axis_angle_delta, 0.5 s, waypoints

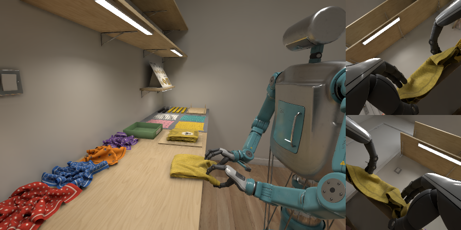R 440 -68 782, 81 30 -50, 47 17 87, 47, tips 15 15 125, 21 78 126, 4 77 125. L 442 68 781, 82 -29 -49, -47 17 -87, 49, tips 15 -14 124, 21 -78 125, 4 -79 125. Base. Camera 549 762 1220, 10 -97 -22, -99 -11 1

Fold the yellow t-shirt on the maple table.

right position: -0.5 -0.2 0.3; gripper: 2.8; thumb: 0.0 1.0 0.0; index: 0.0 -1.2 0.0; middle: 0.0 -1.0 0.0
left position: -0.6 0.2 0.3; gripper: 3.1; thumb: 0.0 -0.9 0.0; index: 0.0 1.0 0.0; middle: 0.0 1.0 0.0
base: 0.0 0.0 0.0
